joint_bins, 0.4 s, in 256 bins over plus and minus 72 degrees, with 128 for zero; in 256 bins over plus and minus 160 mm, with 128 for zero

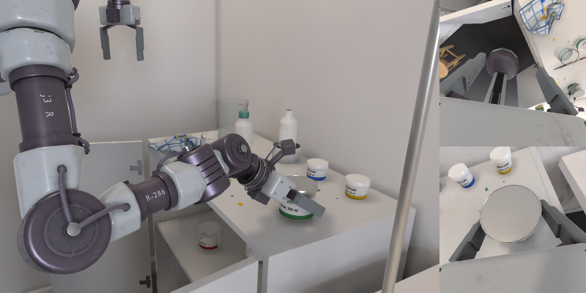R joints -28 17 39 116 -11 -48 40, 341 -593 834, 59 -57 -57, -70 -71 0, 99. L joints 119 -8 -111 60 -84 37 154, 557 -31 1112, 0 0 -100, 0 -100 0, 104. Torso joints 744. Camera -360 -640 1176, 90 30 -31, 32 -95 0

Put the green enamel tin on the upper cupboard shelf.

129 128 127 127 130 129 126 115 128 128 128 128 128 128 128 255 128
